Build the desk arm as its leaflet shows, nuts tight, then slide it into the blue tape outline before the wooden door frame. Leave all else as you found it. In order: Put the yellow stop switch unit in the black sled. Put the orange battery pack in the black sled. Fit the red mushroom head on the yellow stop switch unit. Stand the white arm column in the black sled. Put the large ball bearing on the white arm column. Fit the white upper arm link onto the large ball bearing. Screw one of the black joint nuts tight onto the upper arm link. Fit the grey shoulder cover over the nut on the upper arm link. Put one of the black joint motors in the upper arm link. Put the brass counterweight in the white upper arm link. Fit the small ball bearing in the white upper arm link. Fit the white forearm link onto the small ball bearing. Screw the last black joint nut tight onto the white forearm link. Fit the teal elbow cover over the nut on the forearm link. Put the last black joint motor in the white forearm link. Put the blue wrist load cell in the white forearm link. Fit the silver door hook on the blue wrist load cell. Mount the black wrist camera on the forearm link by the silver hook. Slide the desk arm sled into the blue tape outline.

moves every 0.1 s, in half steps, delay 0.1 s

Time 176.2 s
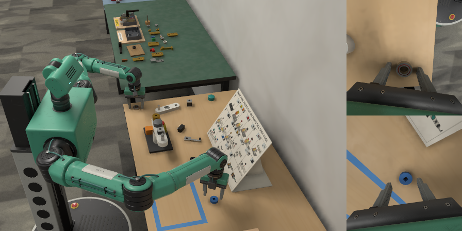C537 R542825542500600500595500468060e470757484 L447832714500600500400500505062e362780753

L500498498500500500460
L498498498500500500460
L498496498502500500462
hold
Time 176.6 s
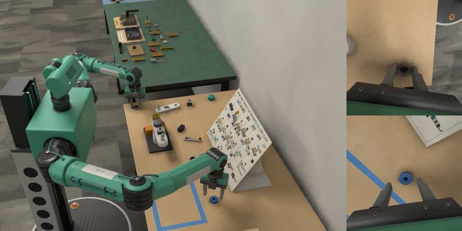C537 R542825542500600500595500468060e470757484 L447832714500600500400500505037e362779753

hold
hold
L500480496e508510501
L501458490500502500500
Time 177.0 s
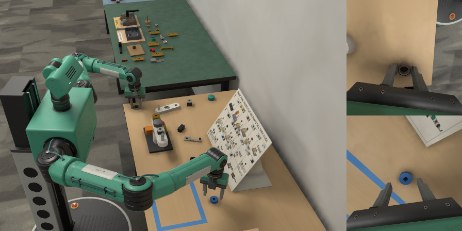C537 R542825542500600500595500468060e470757484 L447832714500600501400500505037e362779753

L507440475
L513430458500502500500
L522426441500504500500
L524428429500506500500
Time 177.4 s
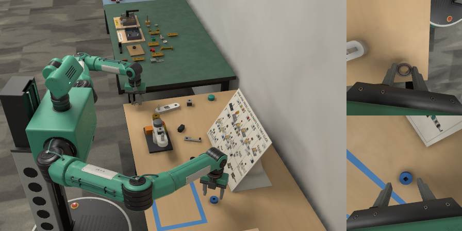C537 R542825542500600500595500468060e470757484 L450818707500600501400500507037e374778756

L527434420500506500500
L529438416498506500500
L529444414498506500500
L530448410500506500500
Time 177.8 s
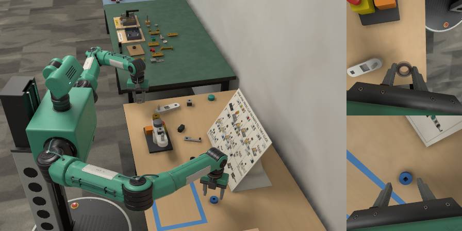C537 R542825542500600500595500468060e470757484 L456804690500600501401500512037e399768757

L532452410500506500500
L534456410498506500500e617438467
L532460406498508500500
R498498498 L532462406500508500500
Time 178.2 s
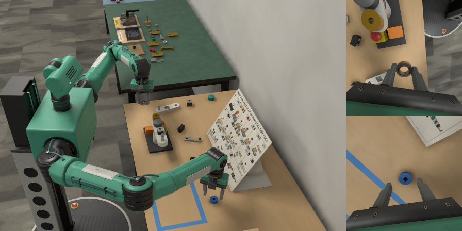C537 R542825542500600500595500468060e470757484 L464794670500600501401500516037e426755750

L533466404500506500500
L535470403500506498500e599444430
L535474403500508498500
L533478404500508500500
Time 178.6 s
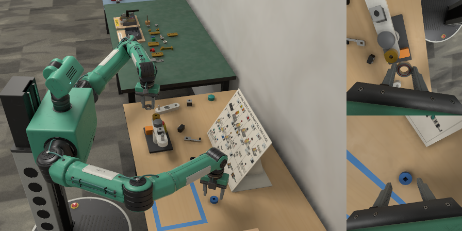C537 R542825542500600500595500468060e470757484 L471787648500600502402500522037e448743734

L533486402498506500500
L535492401498506498500e573474415
L535498401500508498500e568476410
L534504408500506498500e559484413
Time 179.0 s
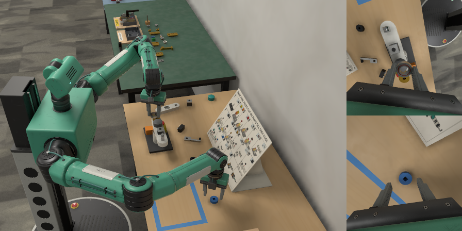C537 R542825541500600500595500468060e470757484 L478785629500600501404499526037e461737720

L528510424500504498500e546494428
L522512443500504498500e534500446
L514510460498504498500
L509508475
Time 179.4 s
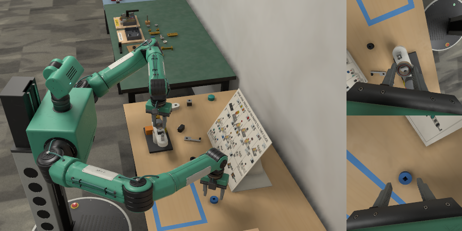C537 R542825541500600500595500468060e470757484 L485787610500600502405500531037e473735701

L503502488
L500500498500500500500
hold
hold
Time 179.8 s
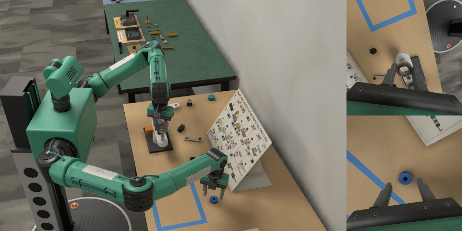C537 R542825541500600500595500468060e470757484 L486788608500600501405500531037e474735700

L498498500
hold
L500504502
L505514507500500502500
L505522507
L502526504
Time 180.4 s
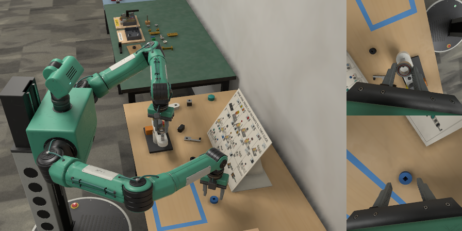C537 R542825541500600500595500468060e470757484 L487791608499600501405499531037e474737700

L498524502
L498518500
L498516500
L498518500
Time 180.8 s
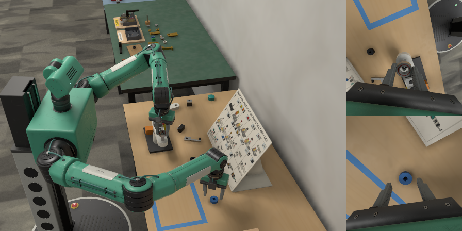C537 R542825541500600500595500468060e470757484 L487795609499600501405499531037e475740701

L498514500
hold
hold
hold
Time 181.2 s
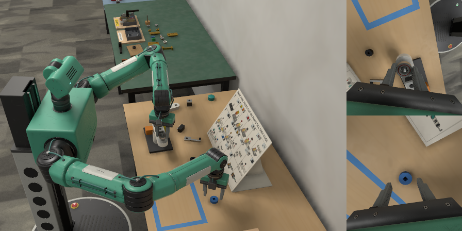C537 R542825541500600500595500468060e470757484 L487798609499600501405499531037e476741701

hold
L498514500e502504500
L498528500e504510500
L496526500
L496516502
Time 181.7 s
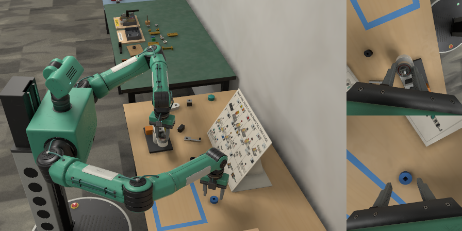C537 R542825541500600500595500468060e470757484 L487802609499600501405499531037e476742701

L498508502
hold
hold
L498498500500500500511
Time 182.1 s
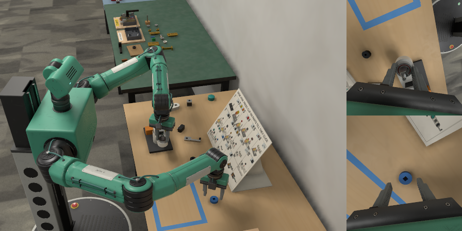C537 R542825541500600500595500468060e470757484 L487804609499600501405499531037e476743701

hold
hold
hold
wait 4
L498478504
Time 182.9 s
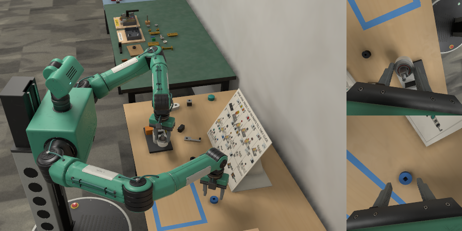C537 R542825541500600500595500468060e470757484 L487804609499600501405499531048e476743701

L499456510500502500500
L502444532500508500500
L502444556500514500503
L505456582500518500500e455496567
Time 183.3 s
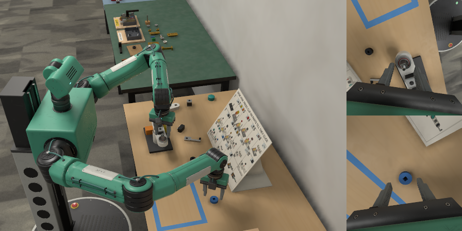C537 R542825541500600501595500468060e470757484 L488794614499600501406499535048e472740707

L507472600500522500507e447508581
L508486606500524500500e445524581
L508498606500524500507e442532577
L508508606500524500500e440536571
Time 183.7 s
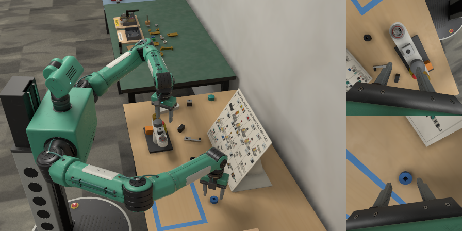C537 R542825541500600500595500468060e470757484 L490789633500600501413499549057e462742721

L508514606502524500500e437536567
L508520606502524500500e435540564
L508524604500524500500e434538556
L507528602500522500500e435536548
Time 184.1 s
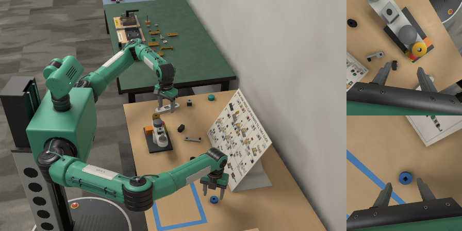C537 R542825541500600500595500468060e470757484 L492793659500600500425500566064e443753740

L507532602502522498500e436536541
L507536598502522498500e440532535
L507540596502522500500e441526531
L509544596500522500500
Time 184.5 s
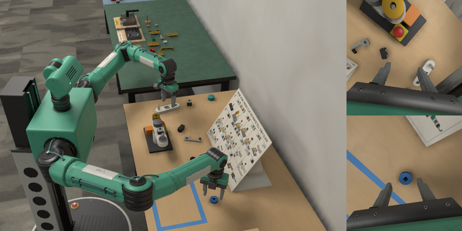C537 R542825542500600500595500468060e470757484 L495801682500600500437500578064e428760749

L508550592500522500500
L506556588502520500500
L505558580502518500500
L505554562500516498500
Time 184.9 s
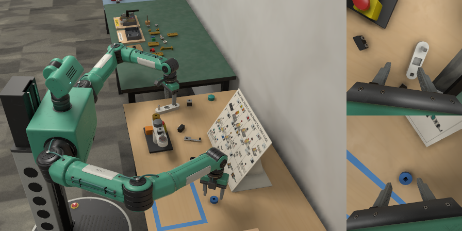C537 R542825542500600500595500468060e470757484 L497812700500600500449500586064e419765753

L503546544500512498500
L501534528
L500524516502502500500
L499510506
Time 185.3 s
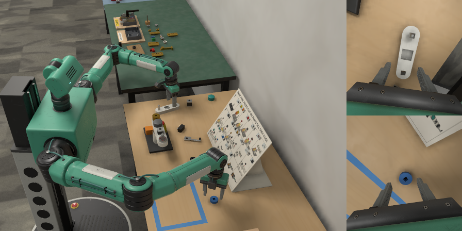C537 R542825542500600500595500468060e470757484 L498823711500600500457500590064e414767754

L498500500
hold
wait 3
L498496496
hold
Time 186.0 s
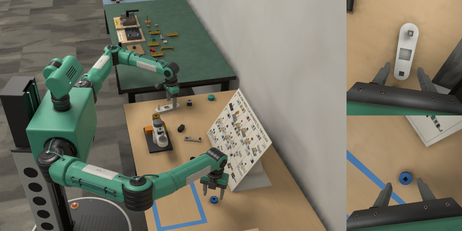C537 R542825542500600500595500468060e470757484 L498824712500600500458500591064e414768754

L500496498
hold
hold
L493514495
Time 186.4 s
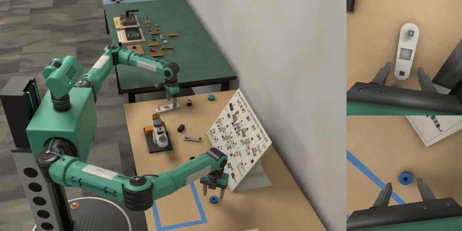C537 R542825542500600500595500468060e470757484 L498824712500600500458500591064e414768754

L491530493
L493528495
L498520496
L498512498
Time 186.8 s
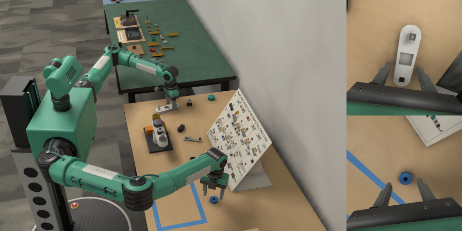C537 R542825542500600500595500468060e470757484 L497830711500600500457500591064e414769754

L498508498
hold
hold
L498496498500500500460
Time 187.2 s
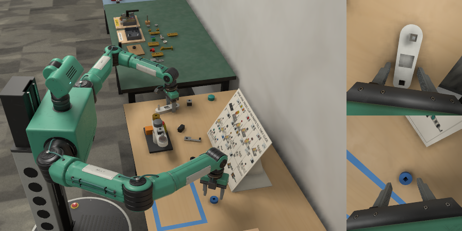C537 R542825542500600500595500468060e470757484 L497832711500600500457500591064e414769754

L498496498500500500460
L500498500500500500460
L498498500500500500460
L498498498500500500490
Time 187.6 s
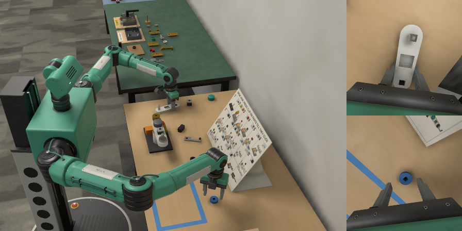C537 R542825542500600500595500468060e470757484 L497832711500600500458500591041e414769754

L498498498500500500490
L498498498500500500490
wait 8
L498478498
L498454496
L499430488500496498500
L500414478500494500500
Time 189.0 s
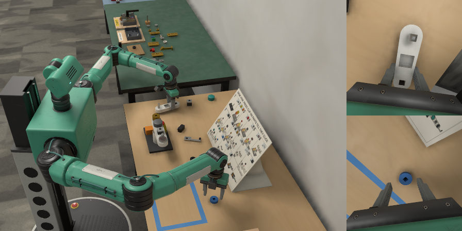C537 R542825542500600500595500468060e470757484 L497825711500600500457500590041e414768754

L500404464500488500500e527478491
L500404448500482500500e539472488
L500412432500476500500e550468482
L501424421500472502500e558472479
